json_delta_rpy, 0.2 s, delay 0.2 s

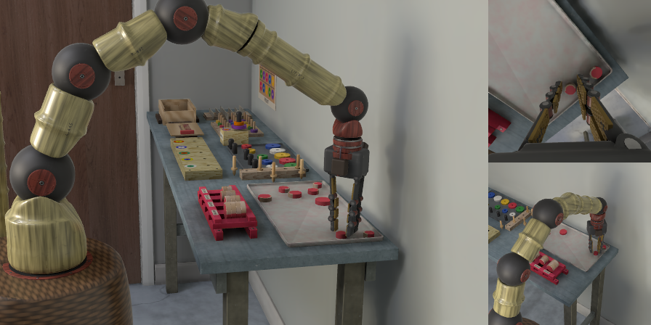R 669 -172 33, 0 0 -100, 50 -86 0, 30. Base. Camera -275 -1408 600, 47 84 -27, 88 -48 1

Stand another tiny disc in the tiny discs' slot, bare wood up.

{"arm": {"position": {"x": 2.2, "y": 0.0, "z": -0.6}, "rotation": {"roll": 0.0, "pitch": 0.1, "yaw": 2.0}}}
